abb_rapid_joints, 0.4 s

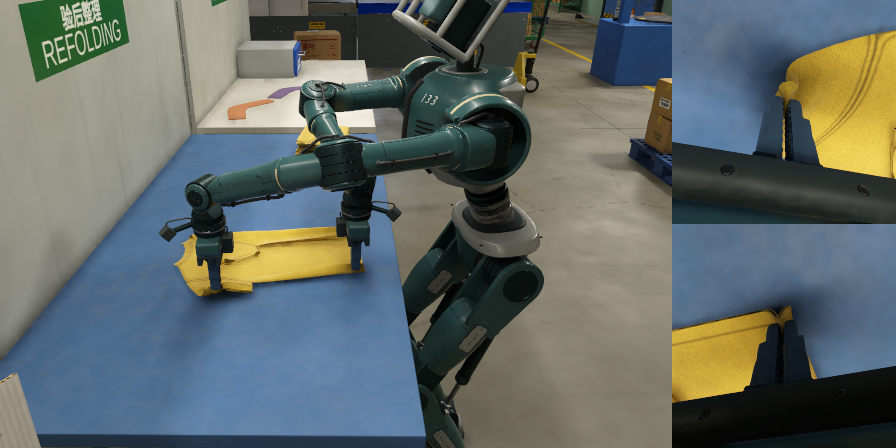R joints 92 -11 -110 96 -91 70 -71, 289 123 822, 1 0 -100, 3 100 0, 4. L joints 92 21 -116 55 -73 71 -150, 600 192 837, 0 0 -100, -2 -100 0, 5. Torso joints 360. Base. Camera 451 1260 1477, -9 -90 -43, -99 11 -1
T_ROB_R: MoveAbsJ [91.6,-11.0,-110.3,96.3,-91.3,69.6,-71.1], vmax, fine, tool0;
T_ROB_R: g_MoveTo 3.5;
T_ROB_L: MoveAbsJ [92.1,21.0,-115.7,55.2,-73.3,71.0,-150.0], vmax, fine, tool0;
T_ROB_L: g_MoveTo 4.7;
Set_torso [359.7];
Set_base [0.0,0.0,0.0];

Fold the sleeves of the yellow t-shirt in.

T_ROB_R: MoveAbsJ [92.8,-8.0,-109.1,100.3,-92.4,68.0,-69.9], vmax, fine, tool0;
T_ROB_R: g_MoveTo 0.0;
T_ROB_L: MoveAbsJ [96.3,20.2,-115.6,58.9,-74.4,73.1,-145.5], vmax, fine, tool0;
T_ROB_L: g_MoveTo 6.7;
Set_base [-0.2,0.2,0.0];
